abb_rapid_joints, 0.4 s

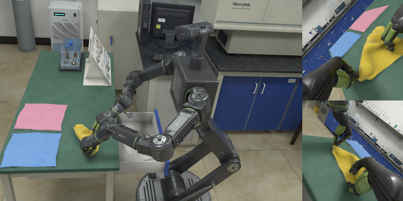R joints 53 21 -77 105 13 -67 61, 496 45 820, 23 10 -97, 88 39 25, 29, tips 15 25 124, 24 69 125, 7 69 125, -10 40 66, -21 39 59. L joints 75 51 -91 98 53 -49 44, 550 207 825, 0 0 -100, -96 29 0, 0, tips 14 -42 124, 26 -46 124, 7 -47 126, -10 -43 56, -22 -42 51. Torso joints 381. Base. Camera 486 1371 1918, -15 -82 -55, -99 12 9
T_ROB_R: MoveAbsJ [53.1,20.8,-77.0,104.8,12.9,-67.2,60.7], vmax, fine, tool0;
T_ROB_R: g_MoveTo 28.9;
T_ROB_R: Set_thumb [15.3,25.3,124.1];
T_ROB_R: Set_index [23.5,69.0,125.0];
T_ROB_R: Set_middle [6.5,69.5,125.2];
T_ROB_R: Set_ring [-9.7,40.1,65.9];
T_ROB_R: Set_little [-21.1,39.1,59.5];
T_ROB_L: MoveAbsJ [75.0,50.8,-91.3,98.3,53.0,-48.9,43.8], vmax, fine, tool0;
T_ROB_L: g_MoveTo 0.0;
T_ROB_L: Set_thumb [13.6,-41.5,124.1];
T_ROB_L: Set_index [25.7,-46.1,124.3];
T_ROB_L: Set_middle [6.7,-47.1,125.6];
T_ROB_L: Set_ring [-10.0,-43.2,55.9];
T_ROB_L: Set_little [-21.9,-41.7,50.7];
Set_torso [381.1];
Set_base [0.0,0.0,0.0];

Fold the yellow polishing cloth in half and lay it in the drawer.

T_ROB_R: MoveAbsJ [53.1,20.8,-77.1,104.7,12.8,-67.1,60.8], vmax, fine, tool0;
T_ROB_R: g_MoveTo 32.0;
T_ROB_R: Set_thumb [15.2,22.9,124.7];
T_ROB_R: Set_index [23.6,69.2,125.0];
T_ROB_R: Set_middle [6.5,69.7,125.2];
T_ROB_R: Set_ring [-9.7,40.3,66.5];
T_ROB_R: Set_little [-21.3,39.1,60.0];
T_ROB_L: MoveAbsJ [75.1,51.4,-91.2,97.6,54.1,-48.2,42.2], vmax, fine, tool0;
T_ROB_L: Set_thumb [18.5,-70.0,110.0];
T_ROB_L: Set_index [18.3,-33.4,117.9];
T_ROB_L: Set_middle [3.9,-33.0,116.8];
T_ROB_L: Set_ring [-9.9,-42.7,55.9];
T_ROB_L: Set_little [-21.6,-41.6,50.7];
Set_base [-0.2,0.0,0.0];
